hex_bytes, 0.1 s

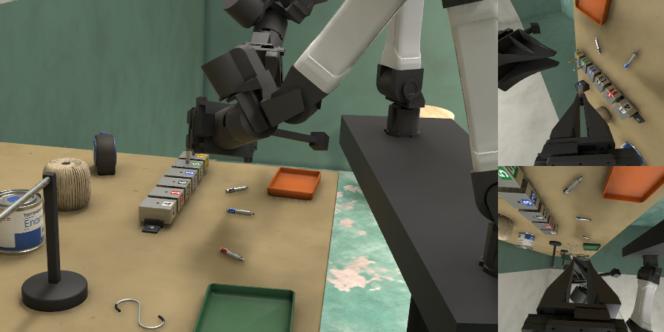R 21 323 1195, -17 56 -81, 98 -1 -21, 24. L -16 334 1101, -41 41 81, 0 89 -45, 7. Camera 461, 1 32 95, 100 -4 0

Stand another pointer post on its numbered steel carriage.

84B8127CA8958C68B1AF37468228916EC79C820FFF
